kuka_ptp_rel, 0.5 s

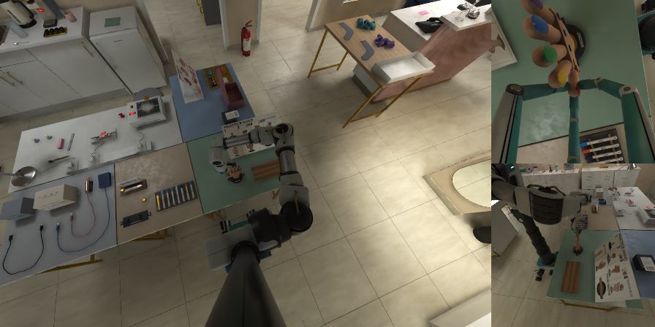R joints 83 25 -105 97 -103 75 125, 450 -20 164, 4 -4 -100, -64 76 -6, 12, tips 0 -12 198, 13 7 198, -10 8 198. Torso joints 513. Base. Camera 32 -26 1235, 37 -13 -92, -34 -94 0

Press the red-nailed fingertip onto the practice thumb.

PTP_REL {A1 -0.23, A2 -0.13, A3 -0.06, A4 -0.23, A5 -0.20, A6 -0.16, A7 -0.01}
GRIP(17.0)
SET_thumb({thumb_x 0.0, thumb_y -27.1, thumb_z 10.6})
SET_index({index_x 34.6, index_y 18.1, index_z 16.6})
SET_middle({middle_x -30.1, middle_y 20.2, middle_z 15.4})
